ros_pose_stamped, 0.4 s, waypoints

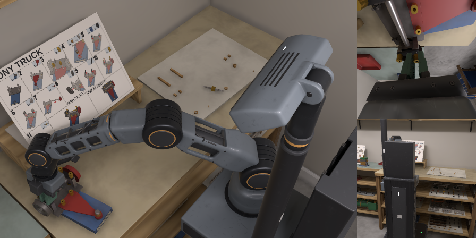R 507 407 106, -2 20 -98, -99 -15 -1, 12. Base. Camera -185 659 1186, 41 -51 -76, -78 -63 0
pose: {position: {x: 0.5068, y: 0.4066, z: 0.1061}, orientation: {x: -0.755, y: 0.648, z: 0.073, w: 0.066}}
gripper: {position: 0.0119}
base: {forward: 0.0000, left: 0.0000, turn_left: 0.000}

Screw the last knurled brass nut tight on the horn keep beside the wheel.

pose: {position: {x: 0.5065, y: 0.4063, z: 0.1016}, orientation: {x: -0.744, y: 0.661, z: 0.073, w: 0.064}}
gripper: {position: 0.0089}
